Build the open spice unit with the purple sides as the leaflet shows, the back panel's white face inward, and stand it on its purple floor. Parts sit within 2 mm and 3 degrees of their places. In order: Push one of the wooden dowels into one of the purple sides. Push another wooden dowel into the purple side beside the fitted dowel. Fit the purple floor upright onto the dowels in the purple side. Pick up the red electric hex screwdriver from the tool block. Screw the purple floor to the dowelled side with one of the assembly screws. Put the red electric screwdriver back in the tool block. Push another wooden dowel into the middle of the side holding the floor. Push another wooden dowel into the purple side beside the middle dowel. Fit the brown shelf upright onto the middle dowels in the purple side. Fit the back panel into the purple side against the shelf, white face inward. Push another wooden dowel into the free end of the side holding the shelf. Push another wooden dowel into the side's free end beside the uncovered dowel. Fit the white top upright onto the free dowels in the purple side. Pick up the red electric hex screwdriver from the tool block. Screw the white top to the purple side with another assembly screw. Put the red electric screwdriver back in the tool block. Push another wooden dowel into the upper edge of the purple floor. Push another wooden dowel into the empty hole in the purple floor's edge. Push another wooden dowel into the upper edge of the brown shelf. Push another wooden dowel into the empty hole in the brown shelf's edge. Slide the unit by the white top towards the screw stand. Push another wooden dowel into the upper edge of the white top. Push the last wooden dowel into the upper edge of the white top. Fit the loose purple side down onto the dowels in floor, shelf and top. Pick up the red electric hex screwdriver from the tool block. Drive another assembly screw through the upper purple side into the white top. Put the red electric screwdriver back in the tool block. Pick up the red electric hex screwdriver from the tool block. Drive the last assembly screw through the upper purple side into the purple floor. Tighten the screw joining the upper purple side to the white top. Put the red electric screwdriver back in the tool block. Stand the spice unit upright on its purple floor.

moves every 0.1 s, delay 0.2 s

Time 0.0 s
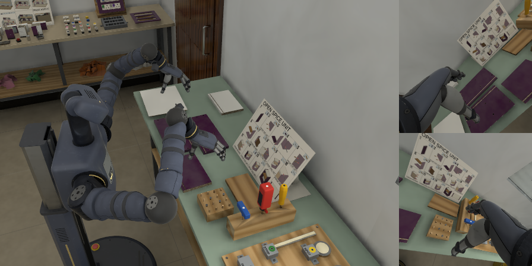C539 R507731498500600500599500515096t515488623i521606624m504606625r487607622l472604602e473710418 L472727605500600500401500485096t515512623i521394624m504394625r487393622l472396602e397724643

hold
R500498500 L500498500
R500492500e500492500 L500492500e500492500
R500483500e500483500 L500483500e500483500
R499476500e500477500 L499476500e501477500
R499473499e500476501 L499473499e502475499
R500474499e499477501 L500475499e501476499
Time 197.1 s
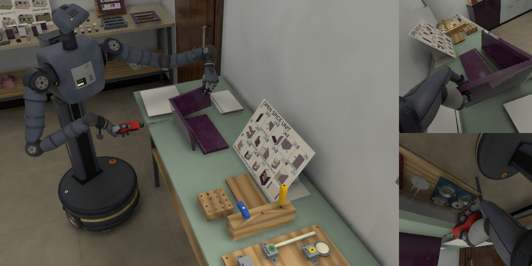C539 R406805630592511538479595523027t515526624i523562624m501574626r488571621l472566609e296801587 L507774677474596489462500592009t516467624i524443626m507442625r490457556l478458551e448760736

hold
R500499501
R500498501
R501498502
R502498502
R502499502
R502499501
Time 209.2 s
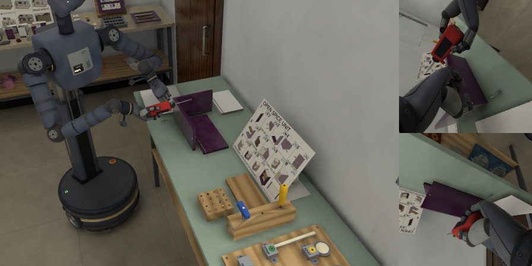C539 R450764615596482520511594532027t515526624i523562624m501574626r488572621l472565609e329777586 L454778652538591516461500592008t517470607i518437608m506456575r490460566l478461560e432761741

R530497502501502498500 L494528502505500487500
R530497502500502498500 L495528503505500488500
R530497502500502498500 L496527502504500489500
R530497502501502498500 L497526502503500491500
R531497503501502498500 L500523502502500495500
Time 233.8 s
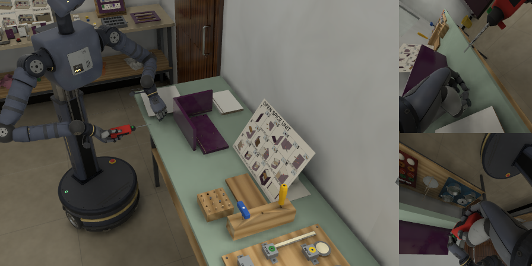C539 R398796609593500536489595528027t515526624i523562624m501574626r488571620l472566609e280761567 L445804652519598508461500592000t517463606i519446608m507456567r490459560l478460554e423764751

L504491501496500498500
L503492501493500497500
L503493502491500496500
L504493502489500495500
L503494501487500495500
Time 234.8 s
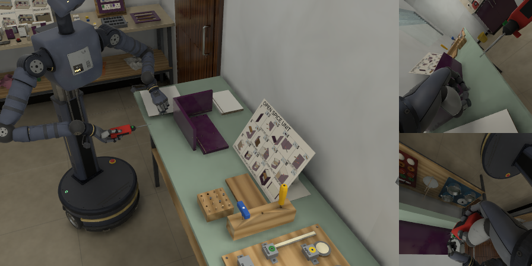C539 R398796609593500536489595528027t515526624i523562624m501574626r488571620l472566609e280761567 L449797653530593481462530588000t517463606i519446608m507456567r490459560l478460554e416759763

R500499502 L503496501488500494500
R502497510 L503496501487500495500
R503495519 L503496501487500495500
R504495524 L503496502487500495500
R504495524 L504496502487500495500
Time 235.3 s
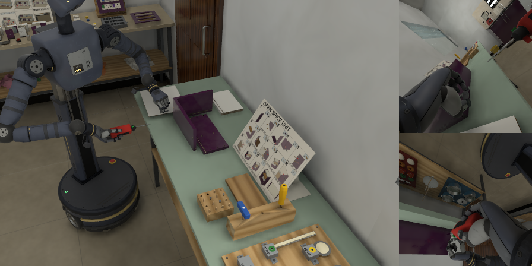C539 R398795611593500536489595528027t515526624i523562624m501574626r488571620l472566609e280762567 L451794652539583460467554578000t517463606i519446608m507456567r490459560l478460554e403762768

R504494524t502544478l500501500 L504497501487500494500
R504495524 L504497500487500494500
R504495524 L503498501488500495500
R503495522 L504499502488500495500
R502496514r502490498l501499500 L505499503487500495500
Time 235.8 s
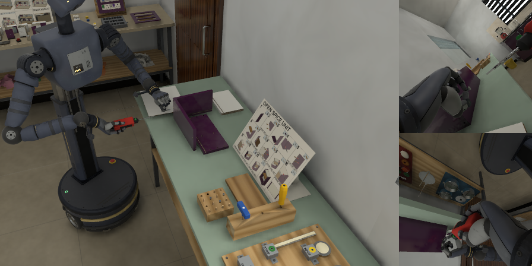C539 R400793624593500536489595528027t515526624i523562624m501574626r488572620l472566609e284770574 L454791652547566441474574562000t517463606i519446608m507456567r490459560l478460554e387770765

L505500502488500495500
L503500501492500497500
hold
hold
hold
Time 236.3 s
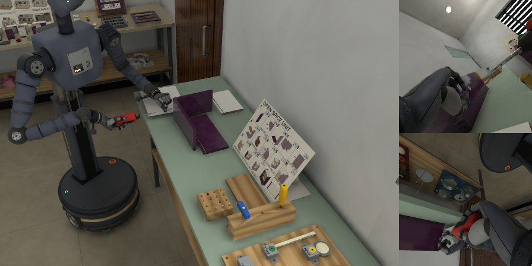C539 R401792630593500536489595528027t515526624i523562624m501574626r488572621l473566609e286774579 L456790653551549430480587546000t517463606i519446608m507456567r490459560l478460554e377777758

hold
hold
L500500500
L501499502
Rt504545477l499499500 L502499503
L503499503
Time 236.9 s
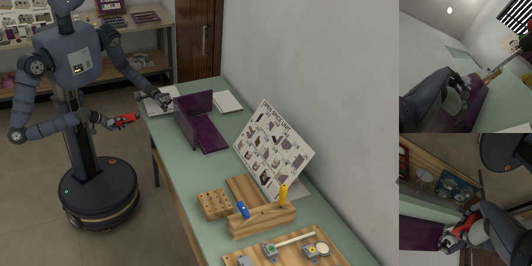C539 R401792629593500536489595528027t515526624i523562624m501574626r488572621l473566609e286774578 L456790653551549429480587546000t517463606i519446608m507456567r490459560l478460554e377777757

L503500502
Rm504475490l501501500 L503499501
L503499501
L502500501
L502500501
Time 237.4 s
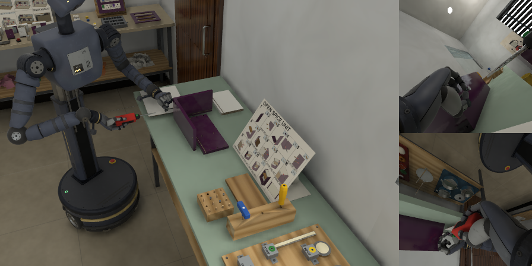C539 R401792629593500536489595528027t515526624i523562624m501574626r488572621l472566610e286774578 L458790654551549429480587546000t517463606i519446608m507456567r490459560l478460554e378776758

Rl500499499 L502500501
L503500501
L503500502
L503500502
Rr501489497l501498500 L503500502i501503498m500500501
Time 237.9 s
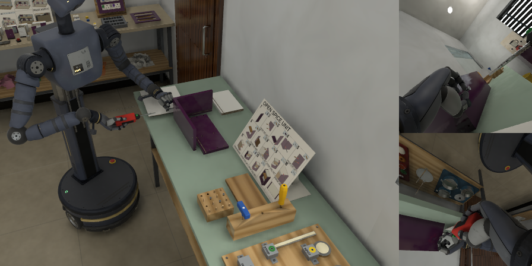C539 R401792629593500536489595528027t515526624i523562624m502574626r488572621l472566609e286774578 L459790655551549429480587546000t517463606i519446608m507456567r490459560l478460554e379776758

L504500502
L504500502t500498499
Rt505545477l500501500 L504500502
L504500502m500500499
L503500501
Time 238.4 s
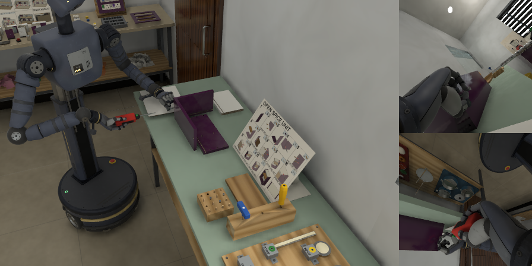C539 R401792629593500536489595528027t515526624i523562624m502574626r488572621l472565609e286774578 L461790656551549429480587546000t517463606i519446607m507456568r490459560l478460554e380776759

Rl501499500 L501500500
hold
hold
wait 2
L500499500
hold
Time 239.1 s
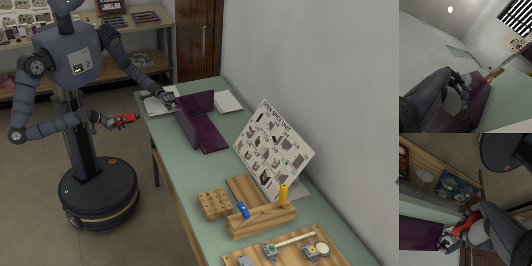C539 R401792629593500536489595528027t515526624i523562624m502574626r488572621l472565609e286774578 L462790656551549429480587546000t517463606i519446607m507456567r490459560l478460554e381775759

L501498500m500500501
hold
L501500501
hold
L501500501
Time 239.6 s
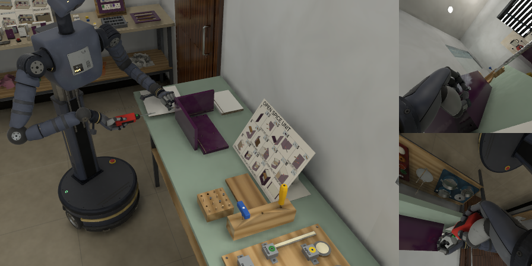C539 R401792629593500536489595528027t515526624i523562624m502574626r488572621l472565609e286774578 L462790656551549429480587546000t517463606i519446607m507456568r490459560l478460554e382775759

L501500501
L502500500
hold
L501499501
L501500501
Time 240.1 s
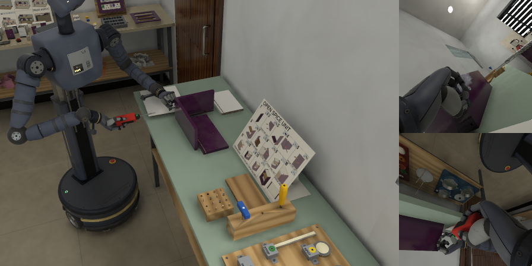C539 R401792630593500536489595528027t515526624i523562624m502574626r488572621l472565609e286774578 L463790656551549429480587546000t517463606i519446607m507456568r490459560l478460554e382775759

L501500501
Rl499500500
hold
hold
Rt505544477l501501500 L500501500t501495498i500505497r500500501l501500501
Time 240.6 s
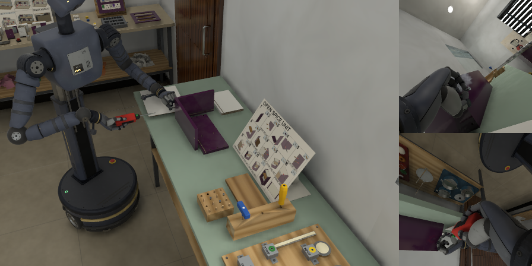C539 R401792629593500536489595528027t515526624i523562624m502574626r488572621l472565609e286774578 L463790657551549429480587546000t517463606i519446607m507456568r490459560l478460554e383775759

Li501506497r499500500
Lt500498499i500502499r500500499l500499500
Rl501499500 Lt500501500i500499500r500500499l500500499
Lt500503500i500497500
Lt500504501i500496500
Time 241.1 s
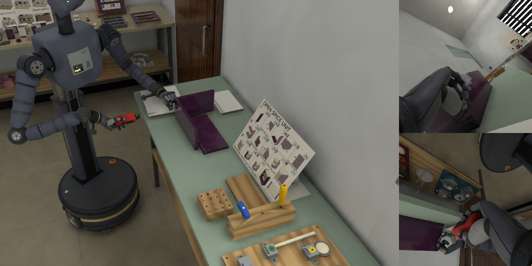C539 R401792629593500536489595528027t515526623i523562624m502574626r488572621l472566609e286774578 L464790657551549429480587546000t517463606i519446608m507456568r490459560l479460555e383775759

Lt500505500i500495500
Lt500506501i499492500m500500503r500500502l500500502
Lt500504500m500500504r500500503l500501504
Li499496500m500500505r500500504
Lr500500504l501501503
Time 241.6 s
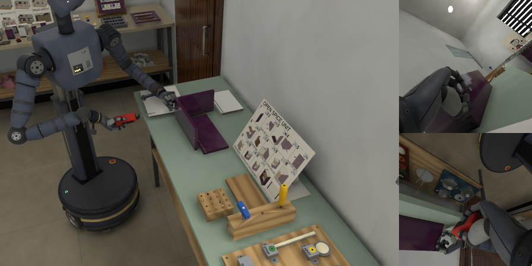C539 R401792629593500536489595528027t516526623i523562624m502574626r488572621l473565609e286774578 L464790657551549429480587546007t517470607i519438608m507456569r490459561l478460555e383775759

L499499500m500500502
L495497503r499500504l500500502
L492494507r499501503
L489492509r500501501
L488490509
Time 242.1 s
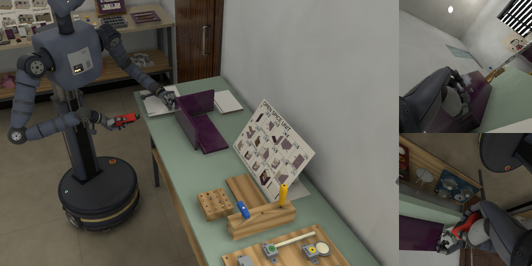C539 R401792629593500536489595528027t516526623i523562624m502574626r488572621l473565609e286774578 L462790658551549430480587546010t517471607i518436608m507456574r490459566l479461559e382775760

L489482507m500500501l501500500
L489473505
L488469504
L487468504
L488468505
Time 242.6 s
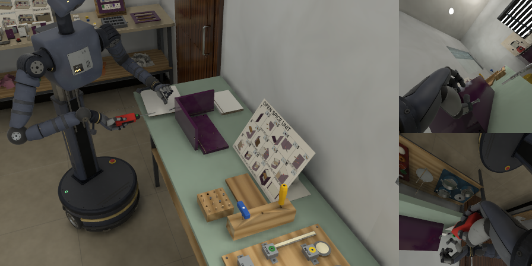C539 R401792629593500536489595528027t516526623i523562624m502574626r488572621l473565609e286774578 L456780661551549430480587546010t517471607i518436608m507456574r490460566l479461560e377770766

L489471504
L493482502
hold
hold
L500500500
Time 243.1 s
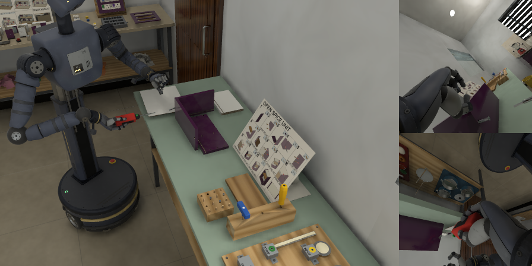C539 R401792630593500536489595528027t516526623i523562624m502574626r488572621l473565609e286774578 L451767663551549430480587546010t517471607i518436608m507456574r490460566l479461560e376764772

hold
Lt501503504i499495506m499500504
Lt501513513i500483515m499496522
Lt502528517i500470517m498473543
Lt500533512i503466509m499449544
Lt499528504i505479502m499447527
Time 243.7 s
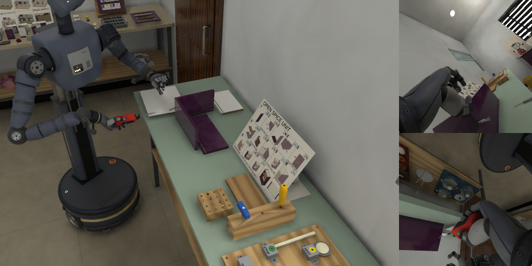C539 R401792629593500536489595528027t516526623i523562624m502574626r488572621l473565609e286774578 L451766663551549429480587546023t518478616i517424619m506456588r490460566l479461560e376764772

Lt497516499i506490499m503461508
Li504496499m502481500
hold
Lt499501500
hold
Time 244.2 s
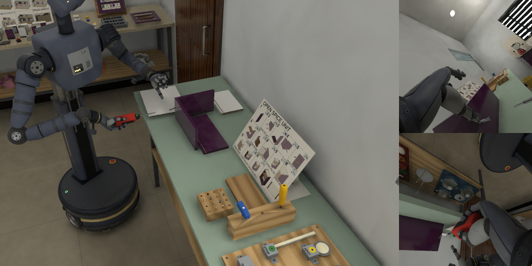C539 R401792629593500536489595528027t516526623i523562624m502574626r488572621l473565609e286774578 L451766663551549429480587546096t516512623i523395624m506395625r490460566l479461560e376764772

hold
L499495486503502507500t500497501i500504502m500504501
L497491472506505514500t500489501i500515501m500512500
L497490467507506516500t500487501i500516501m500513500
L498491467508506516500t500487500m500512500
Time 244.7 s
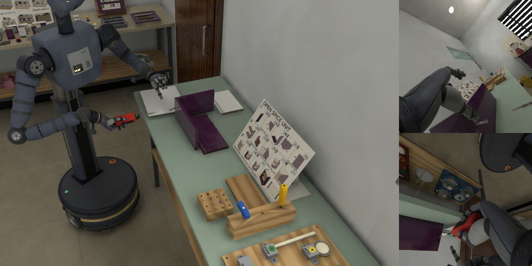C539 R401792630593500536489595528027t516526623i523562624m502574626r488572621l473565609e286774578 L451765659546554430476584548096t515511623i524396625m506396625r490460566l479461560e379764773

L499490467509506516500t500489500i500511500m500512500e574474489
Rt505544478l499499500 L502491469511507514500t500487500i500512500m500512500e574467483
L508493474512507510500t500486500i500512500m500512500e564466479
L513495478513508507500t500488500i500505500m500511500e552470477
Rl501502500 L518496481515509504500t500497500i500505500m500505500e543474475
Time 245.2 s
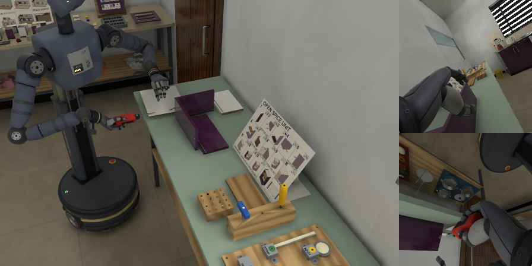C539 R401792629593500536489595528027t516526623i523562624m502574626r488572621l472565609e286774579 L450761642520575437461565565057t515490624i523419625m506416625r490460566l479461560e416752768

L521497484516510500500t500498500i500503500m500504500e536477474
L524497488516510498500t500499500i500502500
Rl500498500 L525498490515510497500t501485497i500507498m500508498r500499498l500500498
L525498490515510496500t500498500i500502500m500501500r500499500l500500499
L525499491515510495500i500499500l500500501
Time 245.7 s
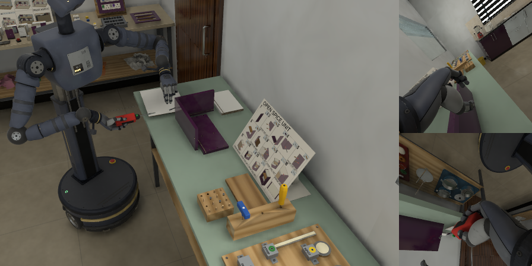C539 R401792629593500536489595528027t516526624i523562624m502574626r488572621l473567609e286774579 L461761634509591459471542586042t515482624i523425625m506425625r490460566l479461560e439739755

Rt504544478l500501500 L528499494515510496500r500500501l500500501
L532500497516510497500
L537499508514507500500m500499500
L541498520511502504500
L542498533506498507500
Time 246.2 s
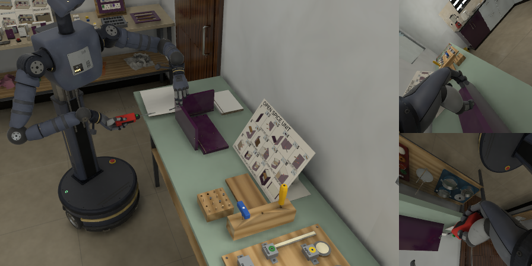C539 R401792629593500536489595528027t516526624i523562624m502574626r488572621l472566609e286774579 L476761633509598485491516598039t515480624i523426625m506426625r490459566l479461560e449736739

L539498540502494510500
L537498543500492511500
L537498542500492511500
L537498542500492510500
L537498542500491510500
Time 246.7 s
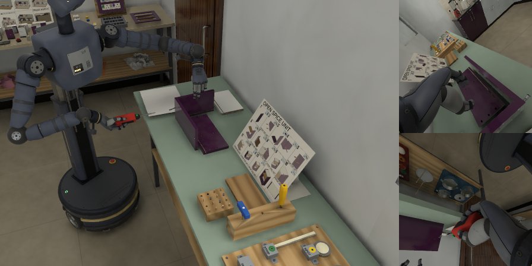C539 R401792630593500536489595528027t516526624i523562624m502574626r488572621l472566609e286774578 L497761652493599492482507598040t515480624i523426625m506426625r490460566l479461560e450732739

L537498542500491511500
L536498542500492511500
L532503538500493510500
L526510532500493508500
L512518519500496505500
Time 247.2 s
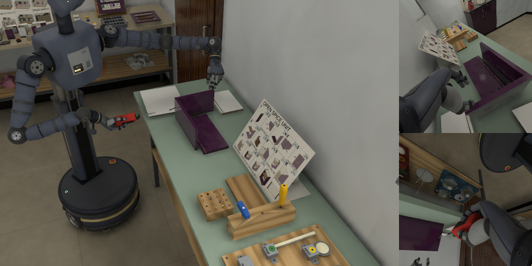C539 R401792630593500536489595528027t516526624i523562624m502574626r488572621l472566609e286774578 L516760675474596488466502594040t515480624i523426625m506425625r490460566l479461560e452729737

L499522506
L495517500501499500500
hold
hold
hold
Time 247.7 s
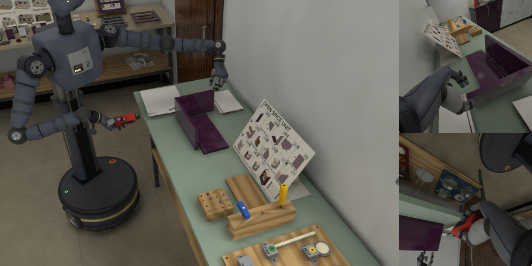C539 R401792629593500536489595528027t516526624i523562624m502574626r488572621l472566609e286774579 L519768681469594487461500592040t515480624i523426625m506425625r490460566l479461560e453729734

hold
R500499501
Re502504498 Le501500501
Re502509497 L500499500e502503501
Re503512496 Le502507501
Re504515496 Le502509500
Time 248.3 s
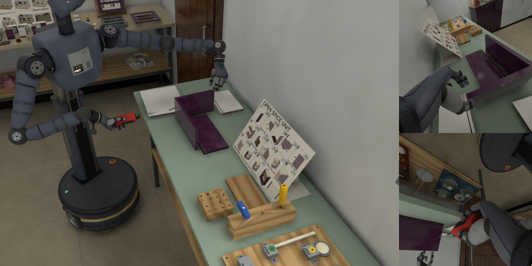C539 R401792630593500536489595528027t516526624i523562624m502574626r488572621l472566609e287775578 L519768681469594487461500592040t515480624i523426625m506425625r490460566l479461560e453729734

Re505517496 Le502511500
Re506518496 Le502512500
R500498500e506518496 Le502512499
Re507518496 Le502511499
Re507517496 Le502510499
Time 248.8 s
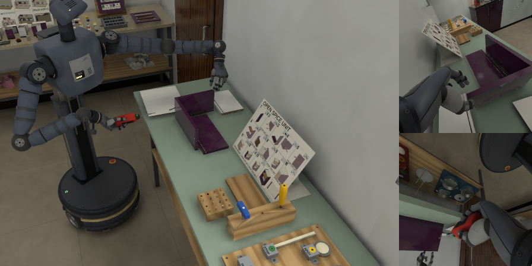C539 R401792630593500536489595528027t516526624i523562624m502574626r488572621l472566609e289783576 L519768681469594487461500592040t515480624i523426625m506425625r490460566l479461560e454735735

Re506515497 L499500500e502509498
R499500500e505512497 Le501508498
Rt503544478i496482493l501499500e504509498
hold
hold
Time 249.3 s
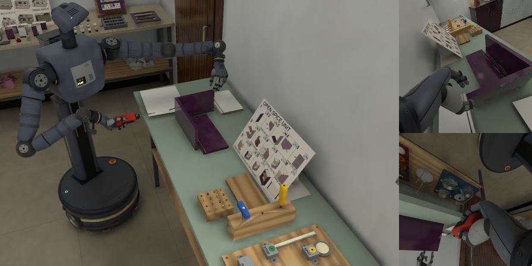C539 R401792630593501536489595528027t516526624i523562624m502574626r488572621l472566609e292791575 L519768681469594487461500592040t515480624i523426625m506425625r490460566l479461560e454740734

hold
hold
hold
L497509499
R501500501 L493518498499500501500
R507500503 L492522498
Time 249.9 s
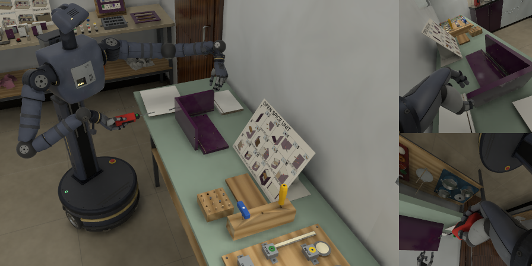C539 R401792630593500536489595528027t515526623i522562624m501574626r487572621l472566609e293792574 L519768681469594487461500592040t515480624i523426625m506425625r490460566l479461560e455741734

R514499505 L493522498
R518499505 L493522497
R518500505 L493520497
R518500505 L495512498
R517500505 Lt500495500i500503500m500504500
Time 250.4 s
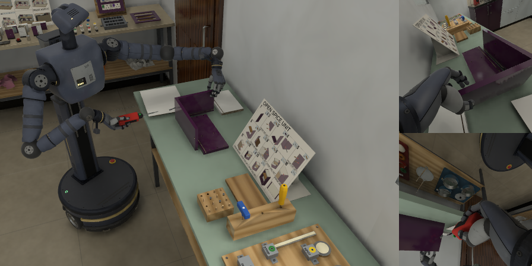C539 R406792631593500536489595528027t515526623i522562624m501574626r487572621l472566609e299794576 L516779680468594486461500592040t515480624i523426625m506425625r490460566l479461560e452747738

R516499504 Li500504500m500505500
R515500504 Lt500495500i500504500m500505500
R512499504l500499500 Lt500496500i500504500m500505500
R507499503 Lt500496500i500504500m500505500
R503499502 Lt500496500i500504500m500505500
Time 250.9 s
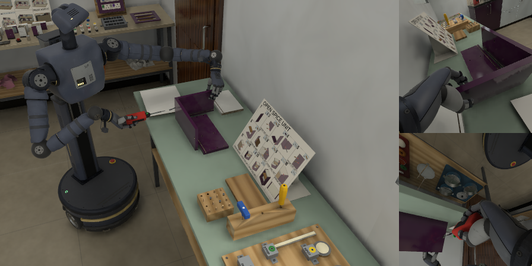C539 R416792634593500536489595528027t515526623i522562624m501574626r487572621l472566609e309797579 L514782679468594486461500592031t515476624i523429625m506430625r490460566l479461560e451748739

Rl500501500 Lt500496500i500504500m500505500
Lt500496500i500504500m500505500
Lt500496500i500504500m500505500
Lt499496500i500504500m500505500
Lt499500500i500504500m500505500
